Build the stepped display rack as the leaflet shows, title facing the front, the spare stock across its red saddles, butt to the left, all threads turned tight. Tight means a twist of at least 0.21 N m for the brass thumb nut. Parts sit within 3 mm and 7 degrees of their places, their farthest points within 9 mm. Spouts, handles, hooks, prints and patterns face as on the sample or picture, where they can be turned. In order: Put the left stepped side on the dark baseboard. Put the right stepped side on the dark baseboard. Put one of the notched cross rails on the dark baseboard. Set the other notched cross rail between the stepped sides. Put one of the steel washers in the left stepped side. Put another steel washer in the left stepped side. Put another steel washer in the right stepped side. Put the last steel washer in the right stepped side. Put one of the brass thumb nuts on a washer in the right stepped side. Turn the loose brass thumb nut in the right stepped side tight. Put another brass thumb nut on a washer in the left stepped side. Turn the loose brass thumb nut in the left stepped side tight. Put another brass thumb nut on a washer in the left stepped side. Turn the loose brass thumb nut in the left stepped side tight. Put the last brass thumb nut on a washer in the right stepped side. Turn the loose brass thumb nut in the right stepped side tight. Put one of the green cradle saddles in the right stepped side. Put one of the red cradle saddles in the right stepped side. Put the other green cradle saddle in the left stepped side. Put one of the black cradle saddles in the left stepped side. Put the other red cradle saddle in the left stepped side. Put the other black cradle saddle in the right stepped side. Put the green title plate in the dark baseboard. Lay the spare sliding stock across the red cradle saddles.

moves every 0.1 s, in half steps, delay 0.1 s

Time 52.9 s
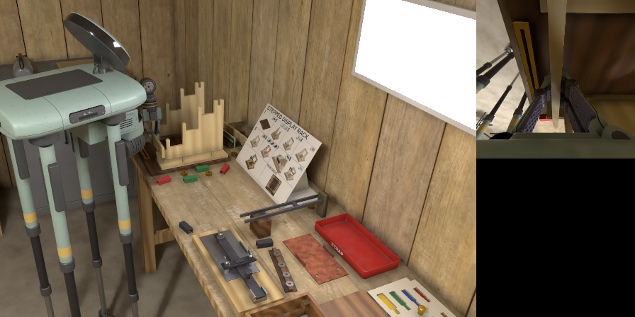C529 R418744727509598480590500543011e330690702

R502500498
R502500498497502497500
hold
hold
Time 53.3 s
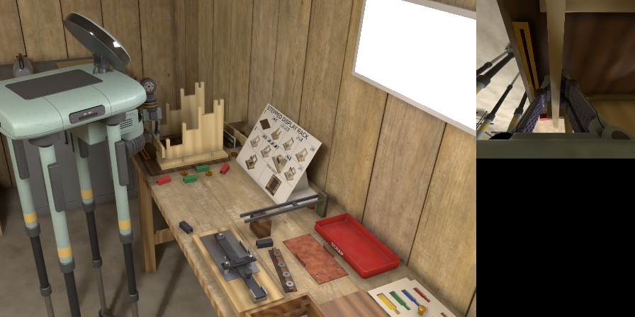C529 R418744727510597479590500543011e330691702

R500502500
hold
hold
R502500500498500500500
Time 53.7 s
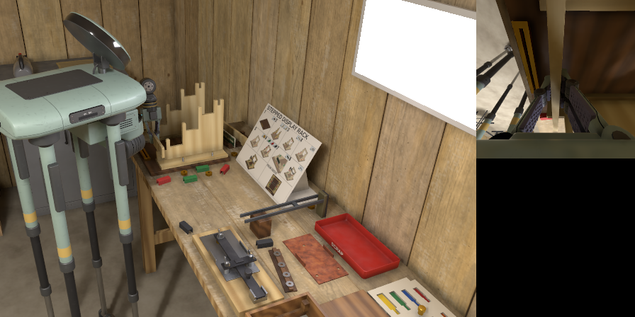C529 R418744727510597479590500543011e330691702

hold
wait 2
R502502500500502498500
hold
R502500500498504500500
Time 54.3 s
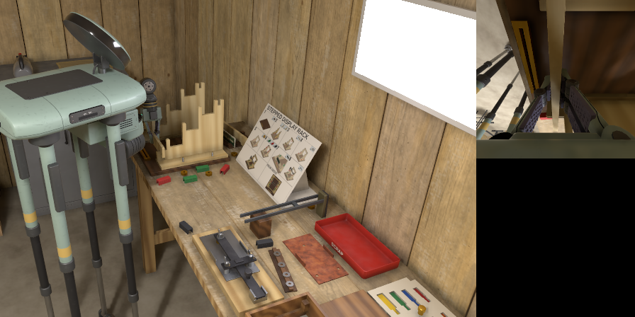C529 R418744727510597479590500543011e330691702

R504500501498504500500
hold
R504502501500504498500
hold
R502502500500502498500
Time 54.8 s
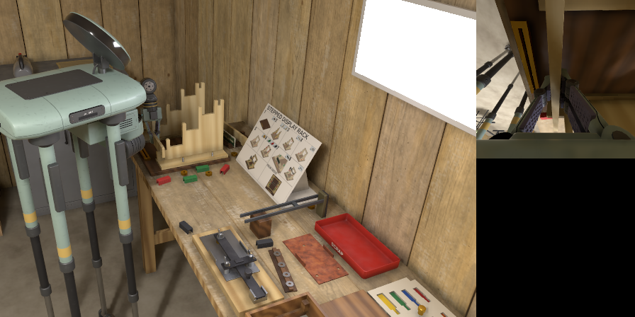C529 R418744727510597478591500542011e330691703

R500502500500500500500
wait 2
R500486500e500504502
R500472500e500498500
R499462504e502486498
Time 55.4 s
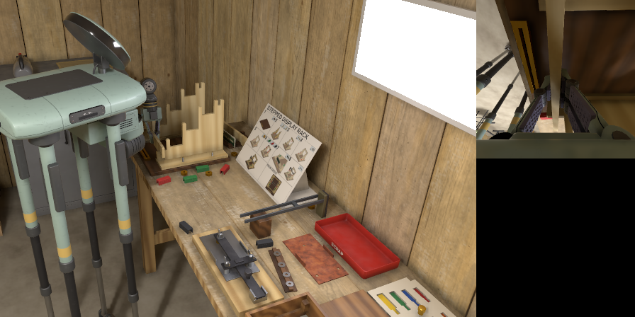C529 R418744727510597478591500542012e330691703

R494460507500500500500
R486472526
R479488539496500499500
R477496548
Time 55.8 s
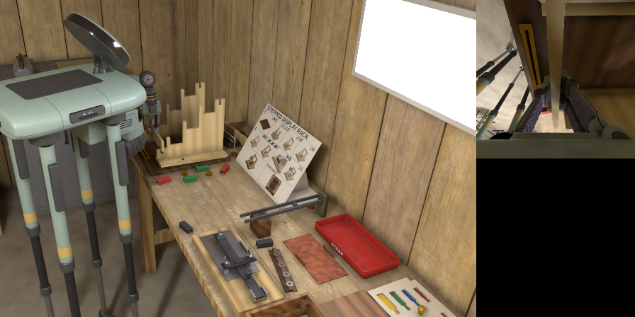C529 R417736730510597479591500542012e331689702

R477500548
R481498539500500500500
R485498532
R492500519
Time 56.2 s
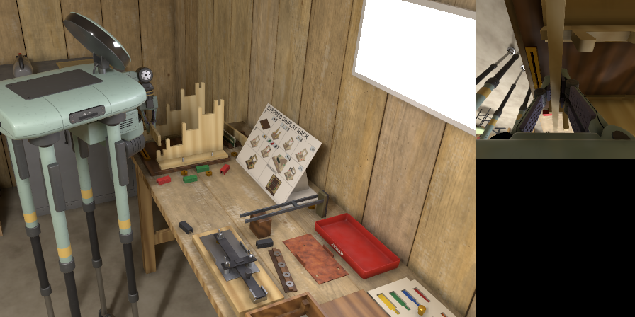C529 R412736739511597476591500542011e331690704

R497500505
hold
hold
R507500487
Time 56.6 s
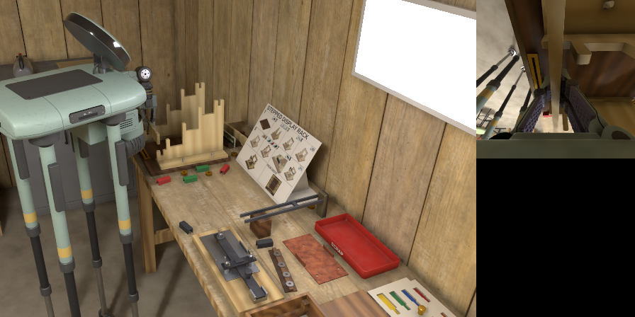C529 R411736742511597477591500542011e332690704

R515500470
R523502450
R528502436498502500500
R526504446
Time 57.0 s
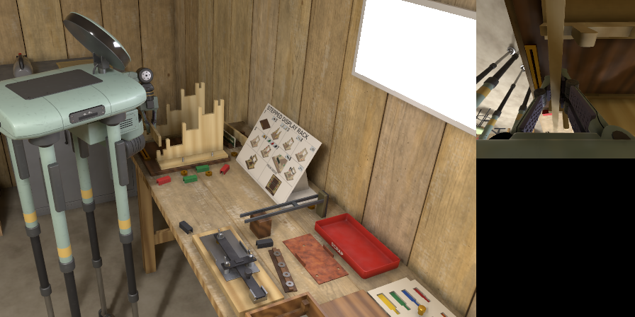C529 R414736735511597477591500542011e331690703

R518508463
R508512483
R503516495
R500518500
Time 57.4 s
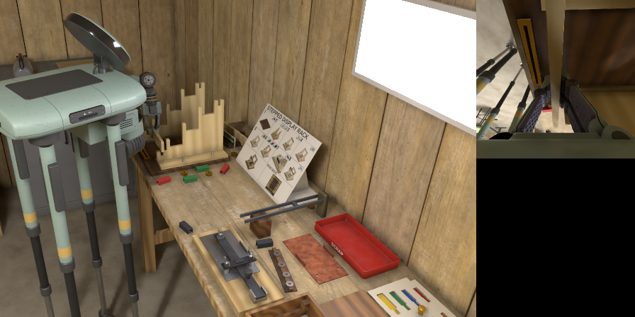C529 R418738727510597476591500541011e331689702

R500514500
R500508500500500500500
R500506500
hold
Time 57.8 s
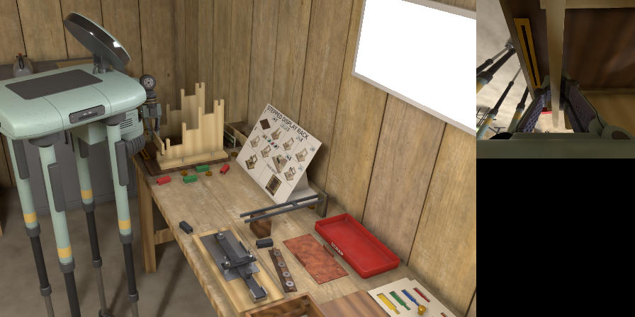C529 R418740727511596476591500542011e330690703

hold
R500510500
R500516500
R500520500
R500520500
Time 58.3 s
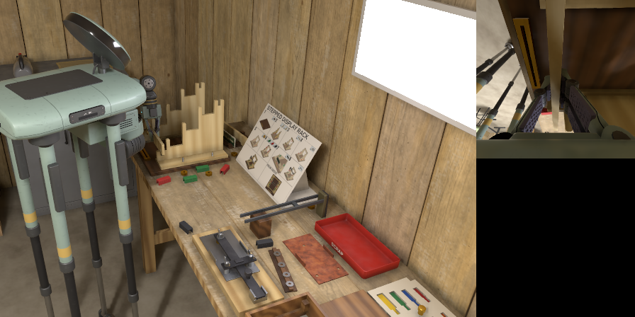C529 R418741727511596476591500542011e330691703

R500520500
R500518500
R500514500
hold
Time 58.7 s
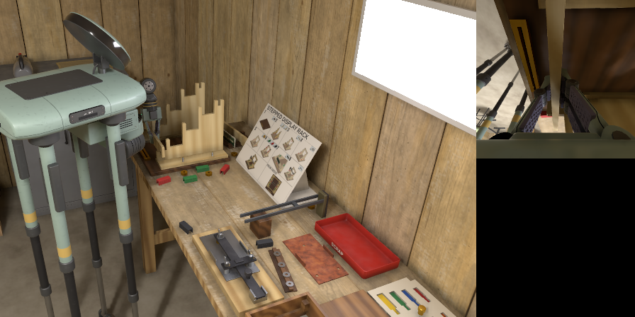C529 R418744727511596476591500542011e330692703

hold
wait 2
R498506502
R497506503
R497506505
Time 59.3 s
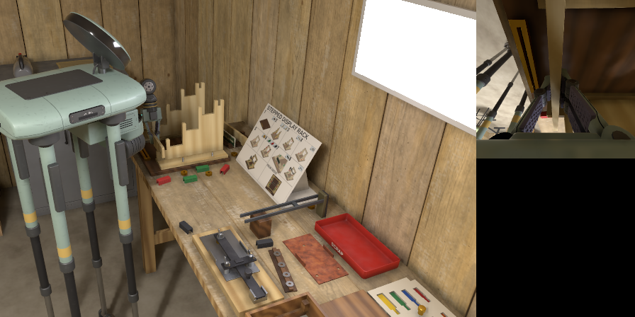C529 R418745727511596476591500542011e330692703

R497508503
R500508500
R501508496
R501508494
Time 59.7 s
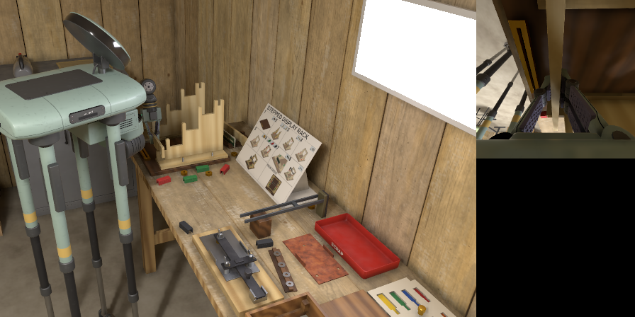C529 R418745727511596475591500542011e330693703

R502508492
R504508493
R504508491
R504510491
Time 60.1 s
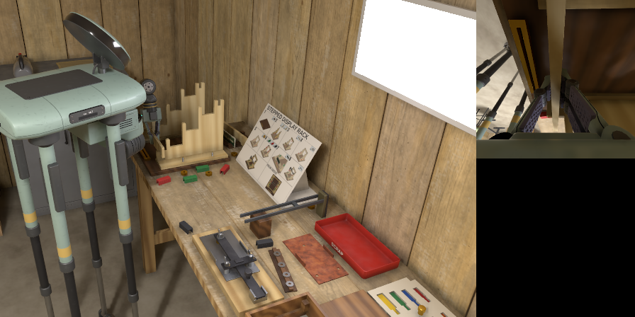C529 R418745727511596476591500542011e330692703

R501512494
R501514496
hold
R501514496
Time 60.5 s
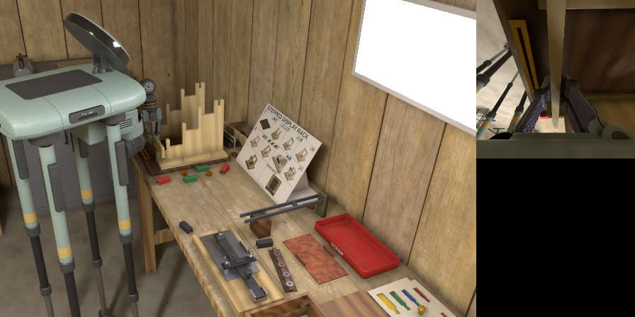C529 R418745727511597476591500542011e330692703

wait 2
R500504498e498508502
R500494498e500504502
R500492500
R498492502500502500500
R498498502504502501500
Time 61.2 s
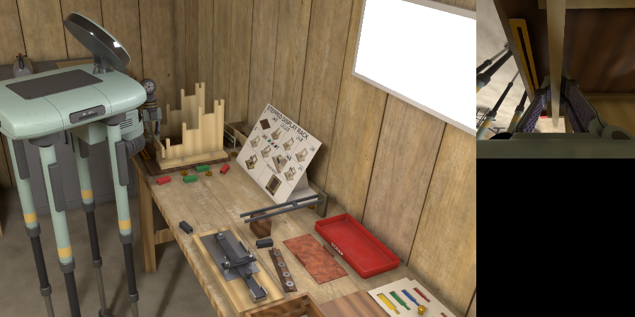C529 R418745727511596476591500542011e330693703

R500502502505500503500
R500504500505500503500
R500504500507500504500
R500504498
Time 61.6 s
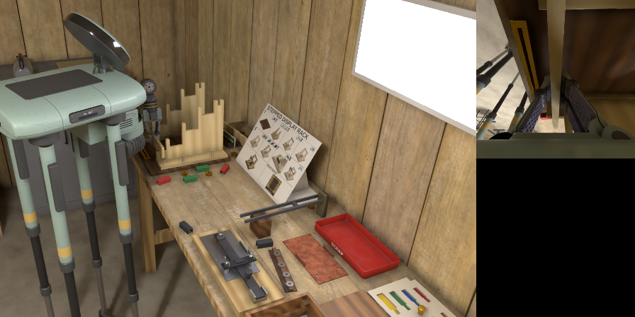C529 R418745727510597478591501542012e330692703

R503504497
R503506497500500500500
R501508496498500500500
R501510496495500497500
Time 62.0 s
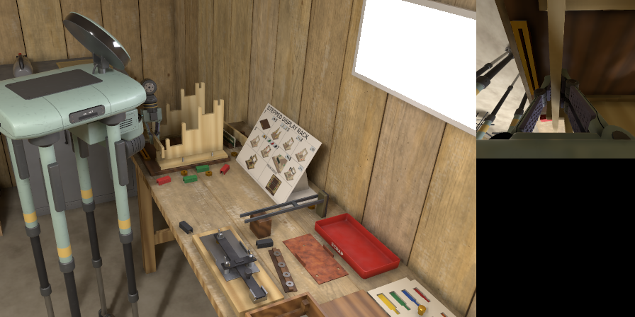C529 R418745727509598480591500542011e330691703

R500512498491502496500
hold
R501512496496500499500
hold
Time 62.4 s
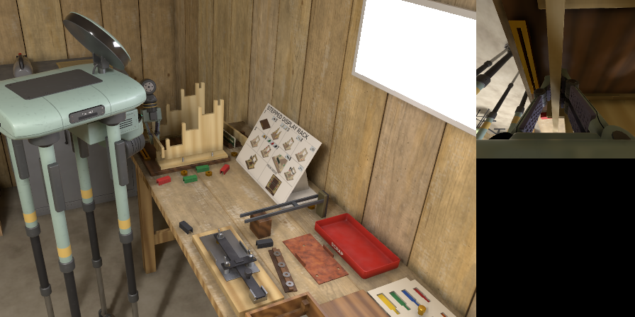C529 R418745727511597476591500542011e330693703

hold
R500502498
R500494500
R500492502
R499492504500500500500
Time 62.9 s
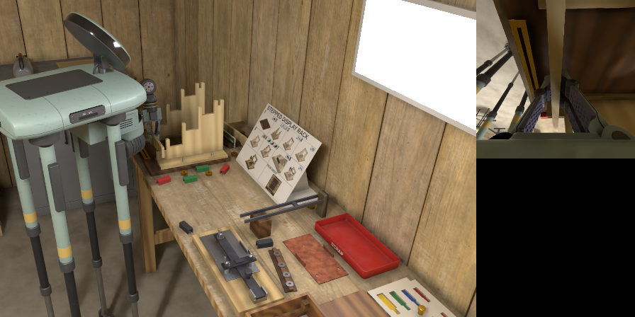C529 R418745727511596476591500542011e330693703

R499498504
R500502502
R500506502
R500508502
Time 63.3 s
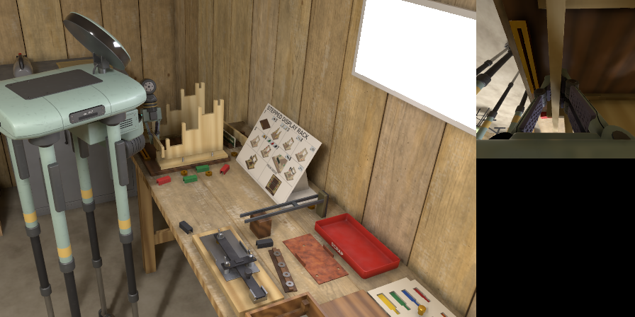C529 R418745727511596476591501542011e330693703

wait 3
R500500502502500500500
R500496502
R500496502503500503500
R500498502505500503500
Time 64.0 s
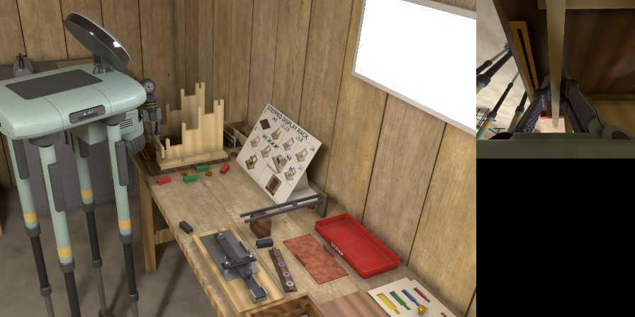C529 R418745727511596476591500542011e330693703

R499500504
R499500504504500501500
R499502504
R499502504506500501500
R499504504
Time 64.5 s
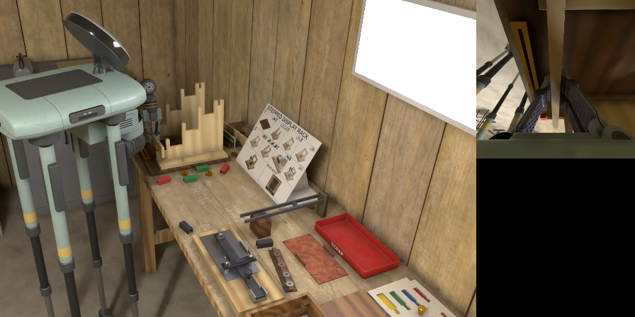C529 R418745727510597478591501542011e330692703

R499504504505502503500
hold
hold
R500498502502500500500
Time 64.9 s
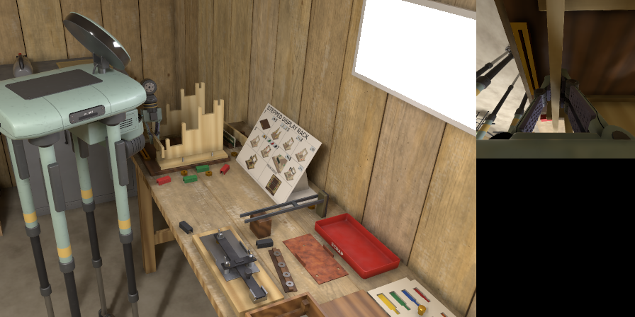C529 R418745727509597479591501542011e330691703

R500492500
R500490502500500500500
R499492504
hold
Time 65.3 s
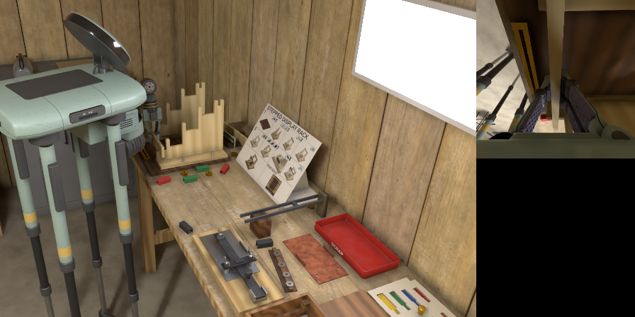C529 R418745727509597479591501542011e330691703

hold
R497498503
R497500505
R497502505
R499504506502500500500
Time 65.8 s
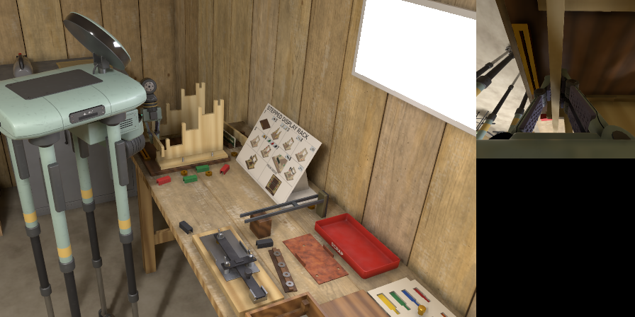C529 R417745728509597479591501542011e330691703

R499504506
R499506506
hold
R499508506
R499510506
R499510504
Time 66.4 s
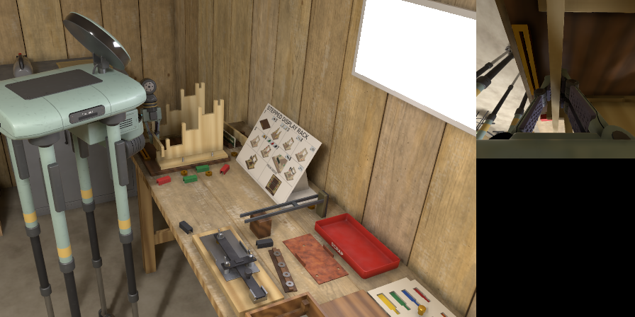C529 R417745728509597479591501542011e330691703

R500512502
R500512500
R500512498
hold
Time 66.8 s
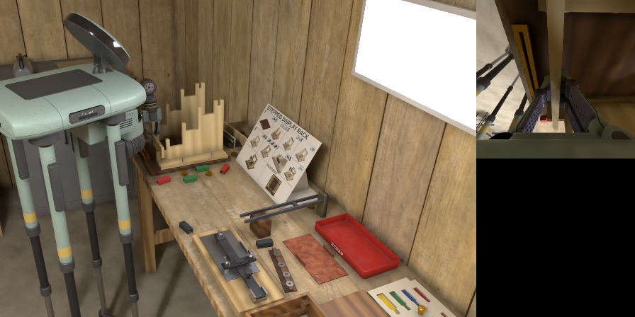C529 R417745728509598480591500542011e330691702

hold
hold
R500512500498500500500
R500518500
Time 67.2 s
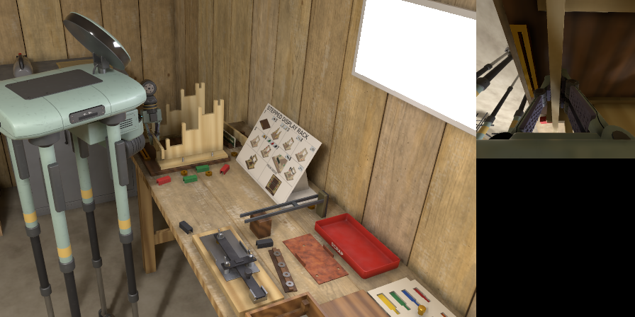C529 R417747728509598480591500542012e330692702

R500520500496500499500
R500518500
R500518500
R502518498
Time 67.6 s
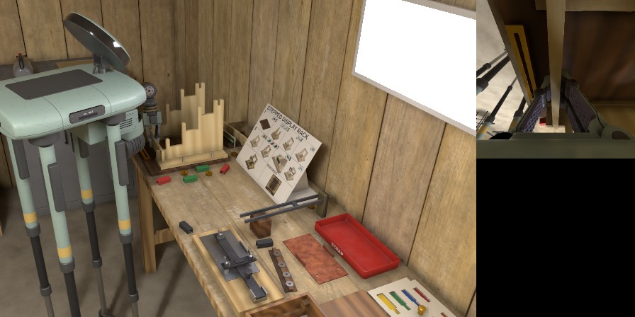C529 R417750728510597478591500542012e330694703

R502516498
R500518498
hold
hold
R502510498502500502516
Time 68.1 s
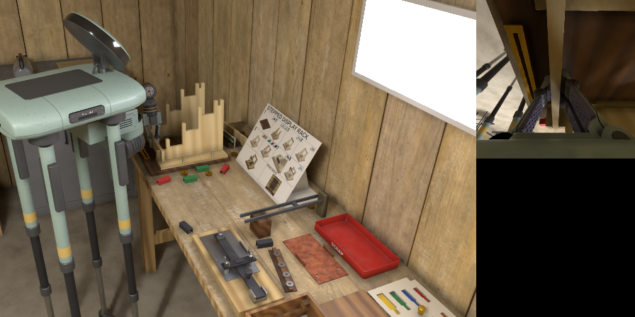C529 R417750728510597478591500542011e330694703

R502504498
hold
R500498500
hold
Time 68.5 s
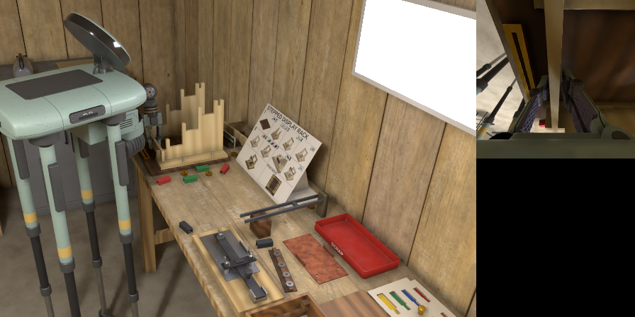C529 R418751728509597479591501542027e330694703

hold
hold
R500486500
R500470500
R498448500
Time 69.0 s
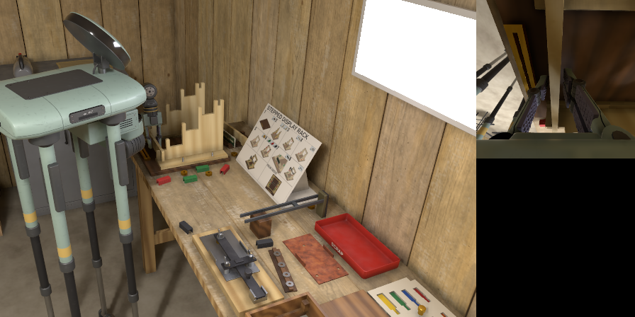C529 R418749728509597479591501542028e330693703

R498434500498500500508e505478497
R502442500
R506464501500500500500
R522476505
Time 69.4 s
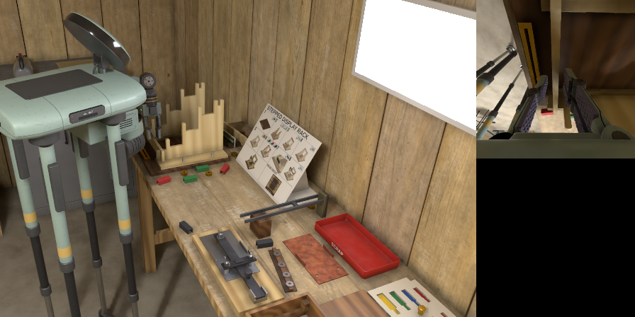C529 R418737728509597479591501542031e331688702

R541480511500498500500
R568484519502496500500
R587486523
R599486525502498500500
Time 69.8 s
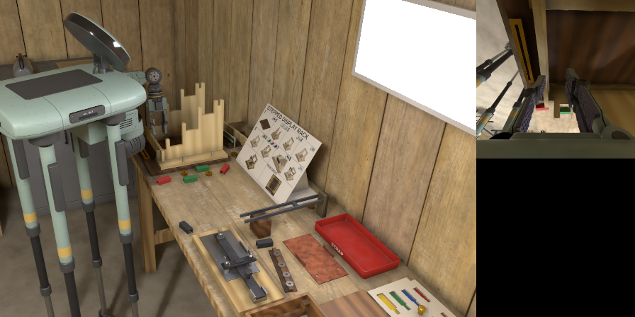C529 R426733730509598480590501544036e337684709

R599490525e582484567
R601492526502498498500e587514574
R602494528e592518569
R602496528502498500500e595502555
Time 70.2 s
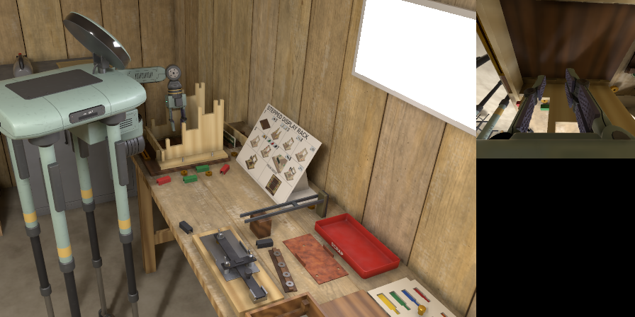C529 R448730736509598481590501544036e356681724

R603496526502498500500
R600500528
R602506530
R599514525502498498500
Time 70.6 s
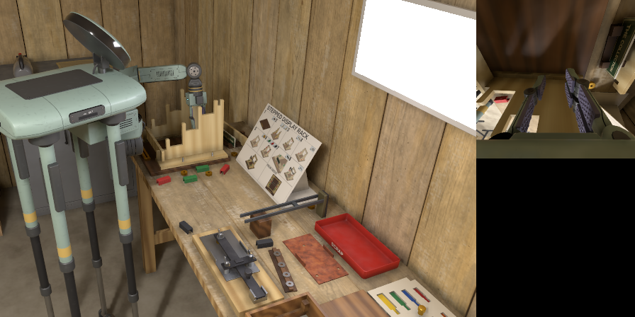C529 R470729742508598481589501545036e377680735

R602520522502496498500
R600522519504496499500
R603522518504494501500
R605520516504494501500
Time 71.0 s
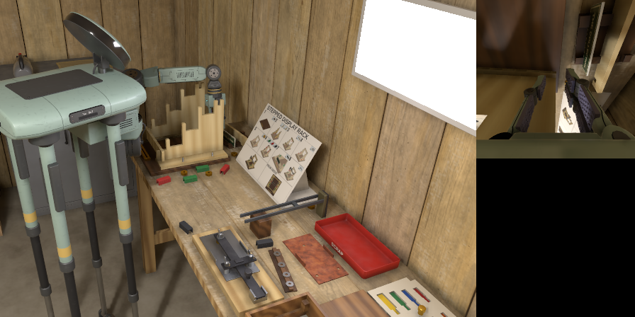C529 R491733747508598482588501547036e398681739

R601518515504494501500
R598516513506494499500
R587516513506494499500
R565516510
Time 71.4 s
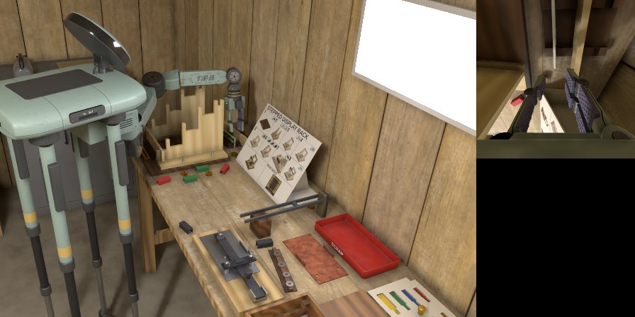C529 R513736750508599485586501551036e421684738

R539516508
R517510506
hold
hold
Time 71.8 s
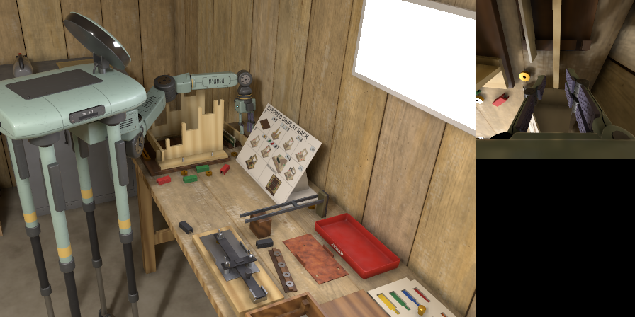C529 R524739751508599486585500552036e432686736

hold
hold
hold
R494502511
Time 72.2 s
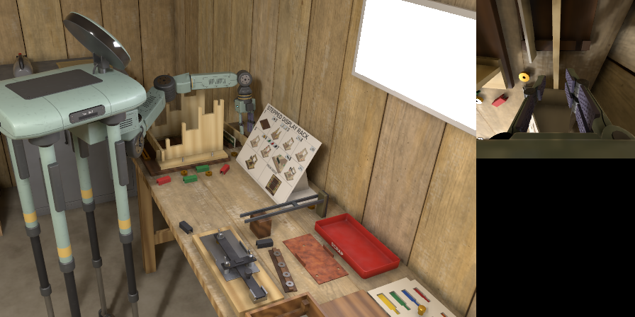C529 R523739751508599486585500552036e431686737

R485504523
R472510545
R464514564
R460518571
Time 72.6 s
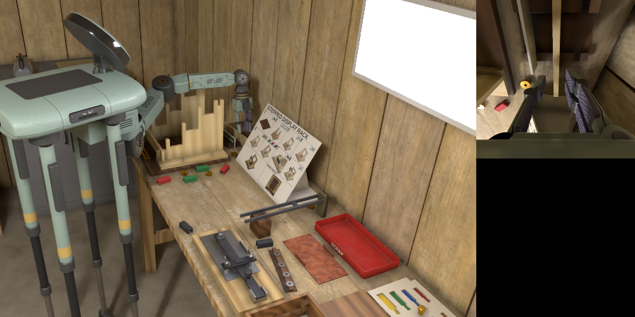C529 R519740758508599486585500552036e429687737

R461524567500500500486
R475540542
R490556518
R497556503
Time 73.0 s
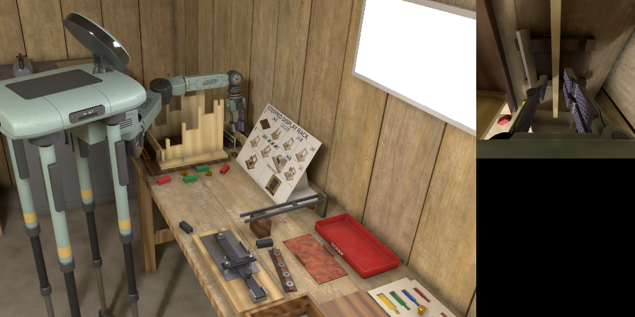C529 R512747770509599486585500552025e426691740

R500542500
R500526500
R500518500
R500510500
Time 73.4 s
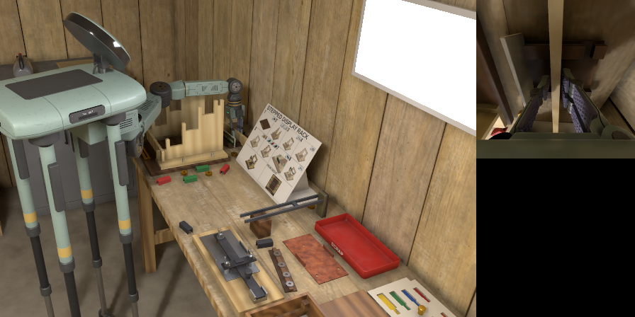C529 R512756770508599486585500552022e425695741

hold
hold
R500500500500500500478
hold
hold
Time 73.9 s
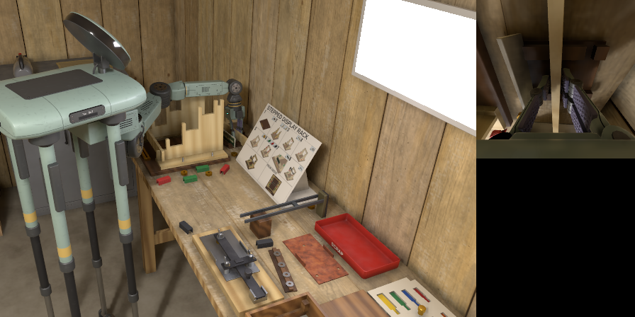C529 R512757770508599486586500552019e425696741

hold
hold
hold
hold
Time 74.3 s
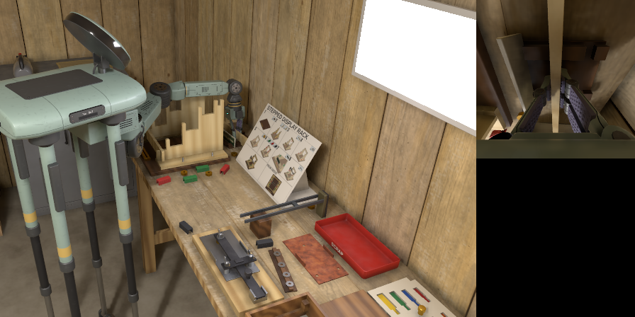C529 R512757770508599486585500552012e425696741

hold
R500484500
R500470500
R500456498
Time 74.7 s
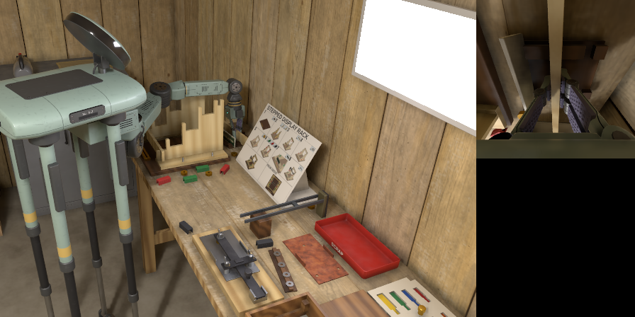C529 R512755770508599486585500552011e425695741

R500448498
R497434497
R493420494
R490404492
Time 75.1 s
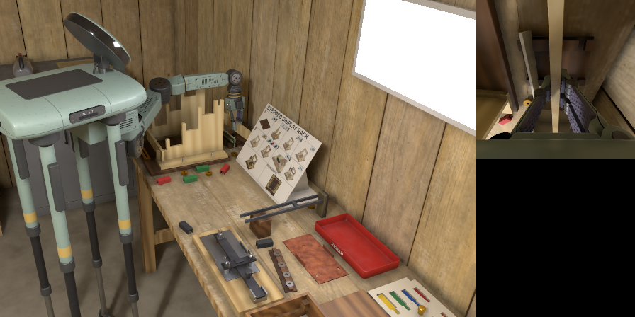C529 R512742769509599486586500552011e425690739

R488396489
R486394489500502502500
R486394489
R488398487
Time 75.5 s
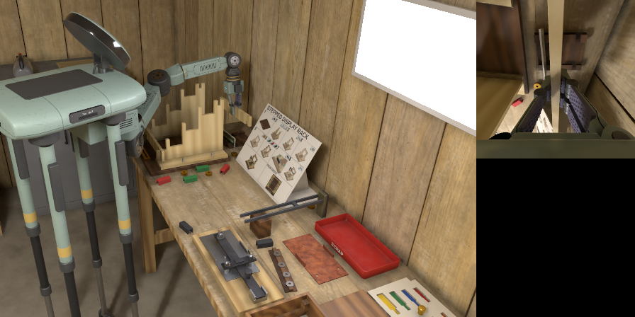C529 R509720767508599486586500551011e425680736

R488408487500502500500
R490432490
R495458495
R498482498
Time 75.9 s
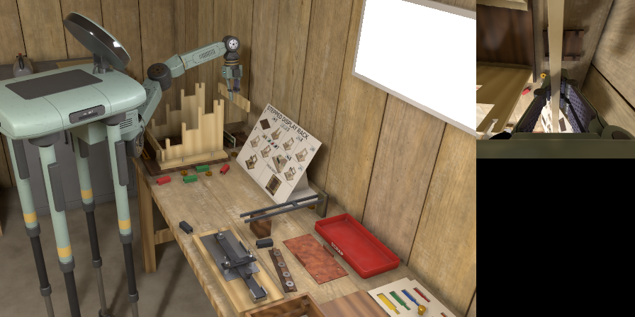C529 R507703765508599486586500550011e427672732

hold
hold
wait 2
B500501500
R500498500 B502505500
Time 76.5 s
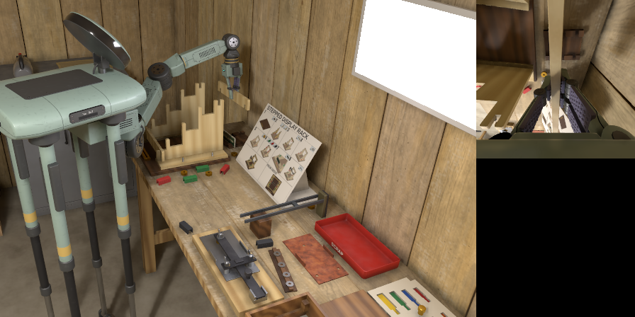C529 R507701765508599486586500550011e427671731

B505513500
B508522500
B510530500
B512534500
